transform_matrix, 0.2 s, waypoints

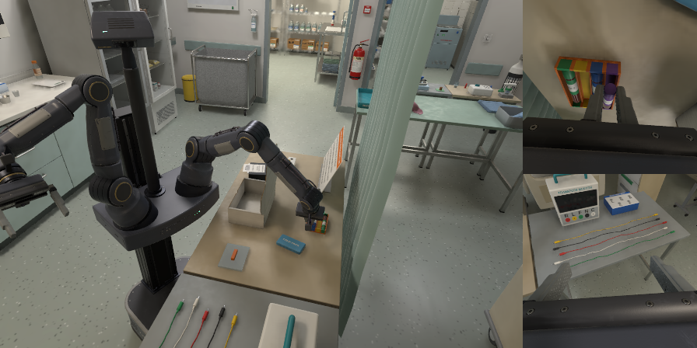R 235 -447 1227, 85 3 -53, 11 -99 12, 110. L 529 393 870, -20 43 -88, -90 -43 0, 16. Base. Camera 1036 -528 1771, -55 64 -55, 75 66 3
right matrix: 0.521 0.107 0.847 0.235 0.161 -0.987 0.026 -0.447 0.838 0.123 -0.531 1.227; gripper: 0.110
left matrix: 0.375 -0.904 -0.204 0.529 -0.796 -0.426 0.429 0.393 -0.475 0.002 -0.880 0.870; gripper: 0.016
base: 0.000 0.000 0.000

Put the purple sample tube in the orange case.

right matrix: 0.520 0.107 0.847 0.235 0.161 -0.987 0.025 -0.447 0.839 0.124 -0.530 1.227
left matrix: 0.371 -0.907 -0.199 0.529 -0.793 -0.421 0.440 0.394 -0.483 -0.005 -0.876 0.861; gripper: 0.026
